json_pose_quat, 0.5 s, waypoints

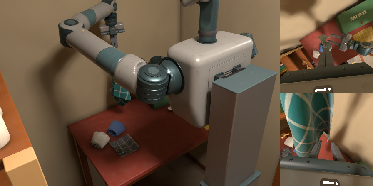R 702 -6 237, 58 54 -61, 68 -73 0, 42. L 680 49 483, 6 -5 -100, -38 -92 2, 1. Base. Camera -520 660 980, 73 -46 -50, -56 -82 -7
{"right": {"position": [0.702, -0.006, 0.237], "rotation": [0.160, -0.836, -0.328, -0.409], "gripper": 0.042}, "left": {"position": [0.680, 0.049, 0.483], "rotation": [0.019, 0.980, -0.193, 0.034], "gripper": 0.001}, "base": [0.000, 0.000, 0.000]}

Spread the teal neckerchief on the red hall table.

{"right": {"position": [0.702, -0.005, 0.238]}, "left": {"position": [0.681, 0.049, 0.484], "rotation": [0.022, 0.979, -0.198, 0.033], "gripper": 0.000}, "base": [0.000, -0.001, 0.000]}
